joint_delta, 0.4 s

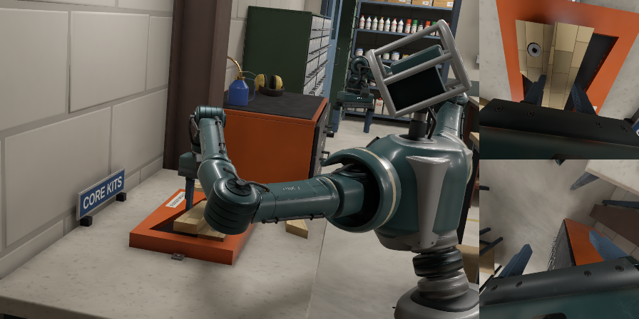R joints 148 60 -128 93 -63 104 -125, 416 -376 183, 0 0 -100, 47 88 0, 110. L joints 88 80 -66 118 100 -109 -26, 351 368 71, 0 1 -100, 91 41 0, 49. Torso joints 257. Base. Camera -512 1267 509, 63 -74 -24, -74 -66 10

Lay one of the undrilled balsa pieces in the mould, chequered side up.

L492499496508495511507495 B500500500
